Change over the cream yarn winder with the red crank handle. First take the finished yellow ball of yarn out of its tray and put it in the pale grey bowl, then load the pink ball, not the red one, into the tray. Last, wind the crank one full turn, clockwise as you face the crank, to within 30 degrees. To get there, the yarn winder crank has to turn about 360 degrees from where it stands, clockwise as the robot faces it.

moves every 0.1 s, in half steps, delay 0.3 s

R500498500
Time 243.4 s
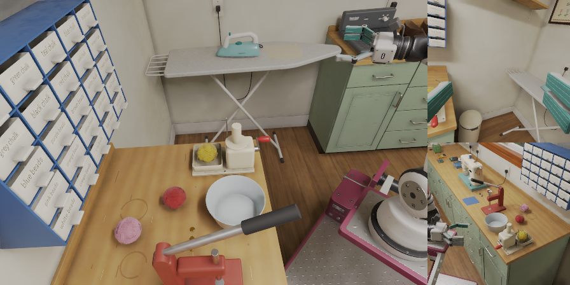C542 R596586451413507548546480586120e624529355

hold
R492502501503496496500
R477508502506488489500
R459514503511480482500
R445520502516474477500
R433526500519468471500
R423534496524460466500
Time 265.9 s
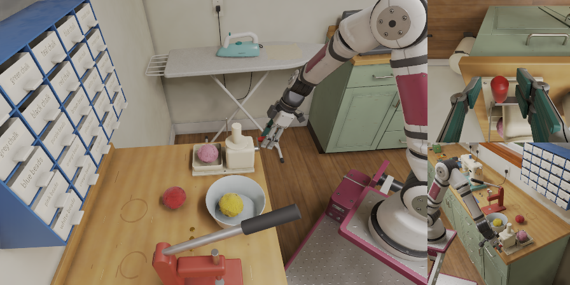C542 R540662427461592499503500400051e589540374

R502498500500500500471
hold
hold
hold
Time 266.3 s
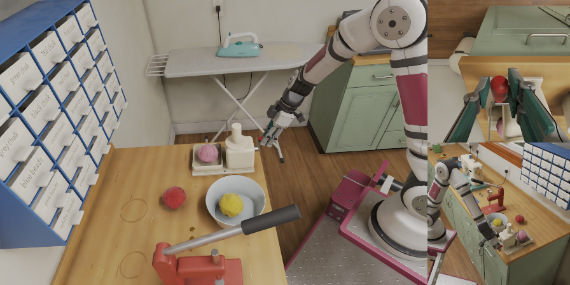C542 R540662427461592499503500400022e589540374

hold
R502506502
R502516502
R502530498
R501540492
R501546484502500500500
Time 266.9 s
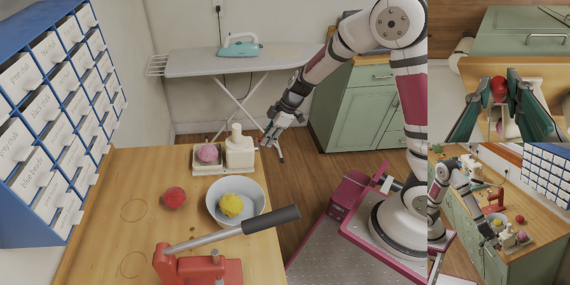C542 R540663427461592498503499400023e589540374

R503546474
R502540466
R501534458
R500522453e495500495
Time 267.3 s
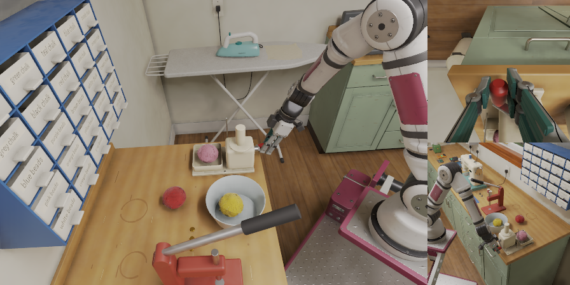C542 R540672423461592499503500400023e587543379

R501510449
R501496449
R501482449
R500472453
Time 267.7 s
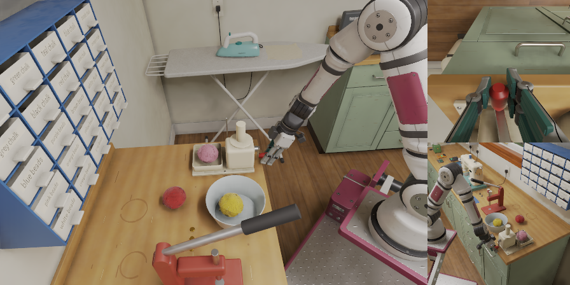C542 R541677416461592499503500400022e586544379

R501462460
R501456470
R502448478
R502440490
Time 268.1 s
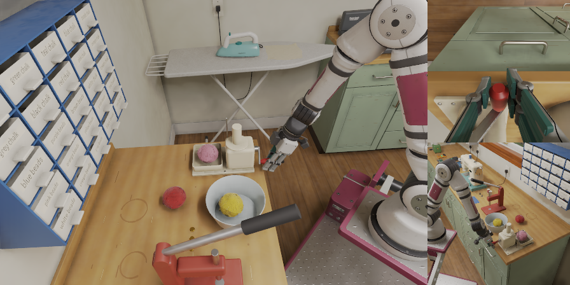C542 R541673406461592499503500400022e589539372

R500436502
R500438514
R499442526
R500446535
